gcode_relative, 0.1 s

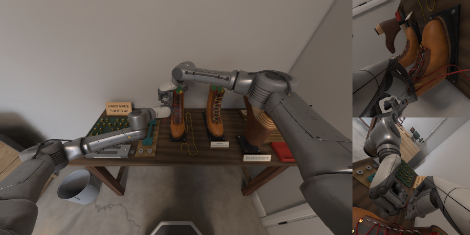R 733 62 203, 18 1 -98, 3 100 1, 0, tips 18 42 123, 20 57 124, 7 48 68, -11 47 60. L 725 59 180, 97 -7 -21, 9 100 5, 0, tips 18 -43 123, 20 -59 124, 7 -47 72, -11 -43 65. Base. Head 0 42. Camera 140 1 617, 74 0 -67, 0 -100 0

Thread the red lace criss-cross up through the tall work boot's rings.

T2 G91 G1 X0.0 Y0.0 Z0.0 A0.0 B0.0 C0.0 S0.6
T2 M100 (thumb) -1.0 6.0 1.0
T2 M100 (index) -1.0 -6.0 2.0
T2 M100 (middle) 0.0 0.0 3.4
T2 M100 (ring) 0.0 1.0 3.3
